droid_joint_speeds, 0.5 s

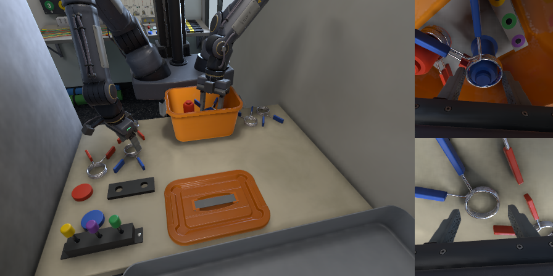R joints 4 42 -20 111 2 32 36, 383 -277 43, -12 17 -98, -83 -56 1, 74. L joints -1 44 31 124 -72 37 -136, 367 30 110, 15 -15 -98, 70 71 0, 58. Torso joints 526. Base. Camera 1025 -209 557, -72 25 -64, 32 95 1

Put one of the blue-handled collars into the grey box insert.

[0.05, 0.10, 0.03, -0.02, 0.02, -0.08, -0.03, 0.33, -0.09, 0.31, -0.29, -0.02, -0.59, -0.18, 0.49, 0.52, 0.000, 0.000, 0.000, 0.000]
